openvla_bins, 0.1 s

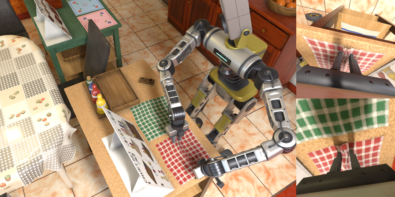R 150 217 1323, 5 69 72, 89 -36 29, 25. L 237 346 1218, -20 29 94, -89 36 -30, 22. Base. Camera 1181, 0 -63 -78

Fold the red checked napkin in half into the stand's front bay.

128 128 128 129 128 129 34 128 128 128 128 128 128 28 128 128 128
